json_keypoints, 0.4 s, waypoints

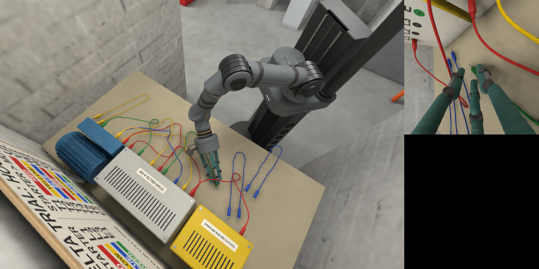R 461 365 28, -6 81 -58, 88 -23 -41, 30. Base. Camera 586 518 831, -13 -43 -90, -97 25 3
{"arm": {"points": [468.0, 267.2, 97.9, 438.7, 370.5, 38.7, 483.2, 359.2, 18.2]}, "base": [0.0, 0.0, 0.000]}

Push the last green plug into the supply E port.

{"arm": {"points": [467.9, 268.4, 88.9, 452.4, 368.8, 24.1, 470.2, 364.2, 15.9]}}
